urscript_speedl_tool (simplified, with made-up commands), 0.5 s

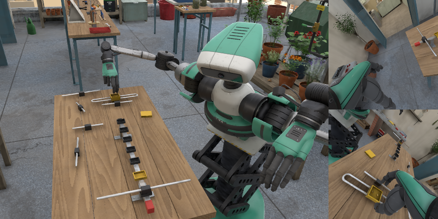R -255 678 1376, 0 100 -1, 34 -1 -94, 59, tips 15 9 124, 24 84 125, 6 84 125, -10 40 66, -21 39 60. L 305 495 545, 0 100 0, 75 0 66, 96, tips 15 12 123, 21 -106 124, 4 -106 125, -13 -107 122, -28 -104 102. Base. Camera 758, 1 51 86, 100 -3 0

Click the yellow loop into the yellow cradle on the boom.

right: speedl(in_tool([0.001, 0.005, 0.035, 0.02, 0.00, 0.00]), a=5)
right: rq_move(129)
right: set_thumb([0.000, 0.011, 0.000])
right: set_index([0.000, -0.010, 0.000])
right: set_middle([0.000, -0.009, 0.000])
right: set_ring([0.000, 0.000, 0.000])
right: set_little([0.000, 0.000, 0.000])
left: speedl(in_tool([0.000, 0.000, 0.000, 0.00, 0.00, 0.00]), a=5)
left: rq_move(0)
left: set_thumb([0.000, 0.000, 0.000])
left: set_index([0.000, 0.000, 0.000])
left: set_middle([0.000, 0.000, 0.000])
left: set_ring([0.000, 0.000, 0.000])
left: set_little([0.000, 0.000, 0.000])
set_base([0.000, 0.000, 0.000])
